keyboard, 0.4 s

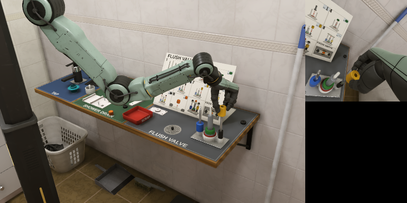R 259 616 1085, 2 100 1, 85 -2 52, 25, tips 20 32 149, 31 78 150, 8 76 150, -14 52 68. Base. Camera 802, -3 47 88, 100 6 0

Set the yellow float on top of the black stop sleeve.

> f36 x15
